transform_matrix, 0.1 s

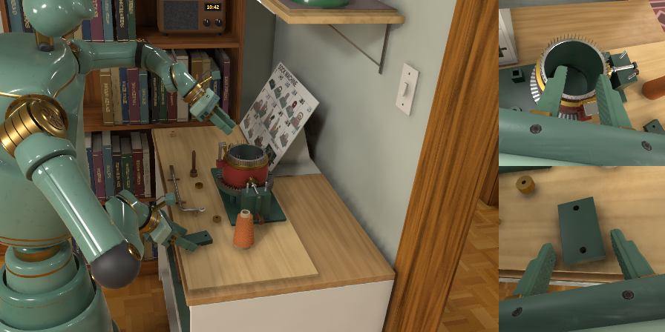R 399 -118 27, 74 19 -64, 25 -97 0, 64. L 547 118 241, 71 -28 -64, -37 -93 0, 35. Base. Camera 282 -1269 882, 20 85 -48, 98 -20 6
right matrix: 0.619 0.252 0.744 0.399 0.165 -0.968 0.190 -0.118 0.768 0.005 -0.641 0.027; gripper: 0.064
left matrix: 0.596 -0.371 0.712 0.547 -0.239 -0.929 -0.284 0.118 0.766 0.000 -0.643 0.241; gripper: 0.035
base: 0.000 0.000 0.000

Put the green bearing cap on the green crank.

right matrix: 0.620 0.252 0.743 0.400 0.165 -0.968 0.191 -0.117 0.767 0.004 -0.642 0.024
left matrix: 0.597 -0.371 0.712 0.547 -0.239 -0.929 -0.284 0.118 0.766 0.000 -0.643 0.241
